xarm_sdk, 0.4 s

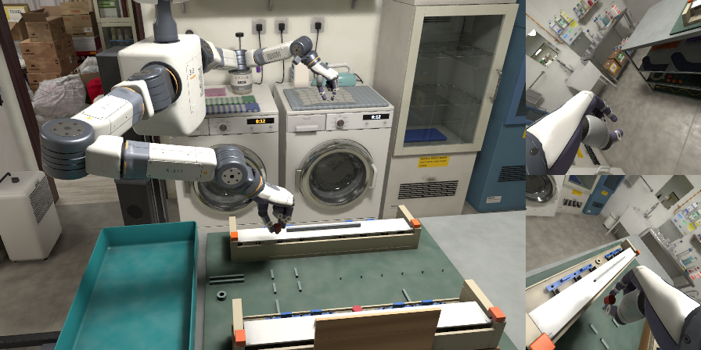R 433 -409 128, 8 -3 -100, 83 55 5, 6, tips 15 33 124, 15 62 125, 6 45 62, -10 43 56, -22 42 51. L 552 370 214, 11 1 -99, -94 31 -11, 7, tips 15 -31 124, 15 -62 125, 6 -43 74, -10 -40 66, -22 -39 59. Camera 522 -1235 717, -13 87 -47, 99 14 -1
right.set_servo_cartesian([432.9, -409.3, 128.4, 177.1, 4.1, 123.3])
right.set_gripper_position(51)
right.move_thumb(14.8, 32.5, 124.3)
right.move_index(15.3, 61.8, 125.4)
right.move_middle(6.4, 44.7, 62.3)
right.move_ring(-9.7, 43.1, 55.6)
right.move_little(-22.1, 41.9, 50.9)
left.set_servo_cartesian([551.9, 369.5, 213.7, -173.9, 2.6, -107.9])
left.set_gripper_position(59)
left.move_thumb(15.2, -31.4, 124.3)
left.move_index(15.3, -62.4, 125.5)
left.move_middle(6.3, -43.5, 74.0)
left.move_ring(-9.5, -39.8, 66.4)
left.move_little(-21.5, -38.7, 59.2)

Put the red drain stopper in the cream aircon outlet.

right.set_servo_cartesian([502.5, -322.4, 128.7, 177.0, 3.9, 120.6])
right.set_gripper_position(0)
right.move_thumb(16.6, 46.3, 119.7)
right.move_index(17.6, 49.5, 121.6)
right.move_middle(6.3, 44.8, 62.2)
right.move_ring(-9.8, 43.5, 55.3)
right.move_little(-21.8, 41.9, 50.8)
left.set_servo_cartesian([552.1, 369.6, 213.6, -173.9, 2.5, -107.9])
left.set_gripper_position(61)
left.move_thumb(14.9, -30.5, 124.2)
left.move_index(15.0, -62.3, 124.7)
left.move_middle(6.2, -43.5, 74.2)
left.move_ring(-9.5, -39.8, 66.5)
left.move_little(-21.4, -38.7, 59.2)
